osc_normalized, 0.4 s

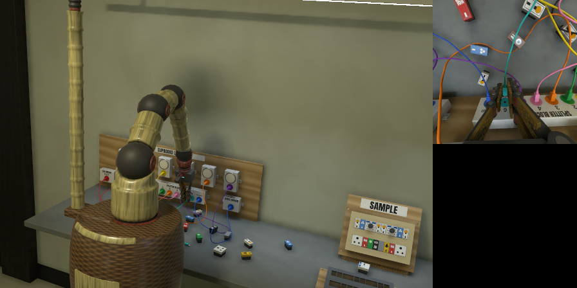R 752 120 91, 23 0 -97, 1 100 0, 11. Base. Camera -1086 -675 968, 91 32 -27, 35 -93 8

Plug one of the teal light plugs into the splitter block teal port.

[0.032, -0.006, -0.016, -0.004, 0.000, -0.003, 1.00, 0.000, 0.000, 0.000]
